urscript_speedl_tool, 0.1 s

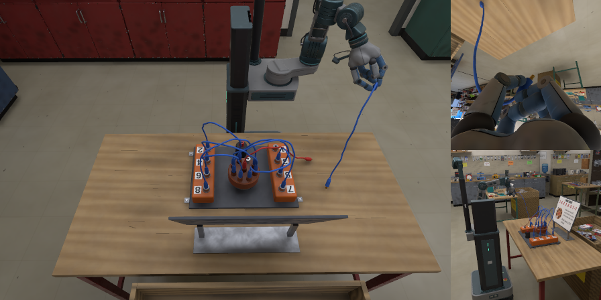R 552 594 784, 49 76 -43, 87 -41 28, 10, tips 0 -13 159, -15 0 130, 0 16 157, 23 0 97. Base. Camera 990, 0 78 62, 100 0 0

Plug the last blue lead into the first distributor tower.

speedl(in_tool([0.116, -0.088, -0.173, 0.56, 0.19, -0.67]), a=5)
rq_move(255)
set_thumb([0.000, 0.000, 0.000])
set_index([0.000, 0.000, 0.000])
set_middle([0.000, 0.000, 0.000])
set_ring([0.000, 0.000, 0.000])
set_base([0.000, 0.000, 0.00])
